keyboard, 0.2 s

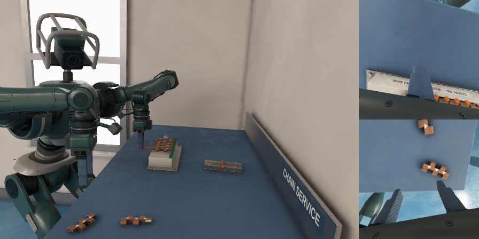R -234 327 710, 2 100 -1, 13 -1 -99, 64. L -147 390 1154, 0 100 -1, 8 1 100, 0. Base. Camera 446, 1 23 97, 100 -5 0

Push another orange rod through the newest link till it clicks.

L> d12 s1
